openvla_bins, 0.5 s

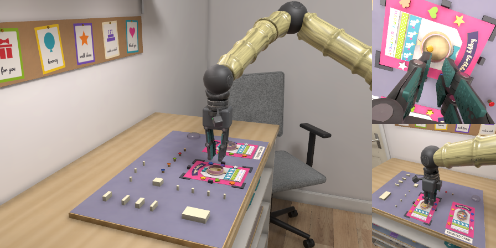R 96 89 1082, 1 95 31, -93 -10 35, 20. Camera 498, -1 -95 -31

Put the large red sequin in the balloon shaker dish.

71 109 184 128 128 128 55
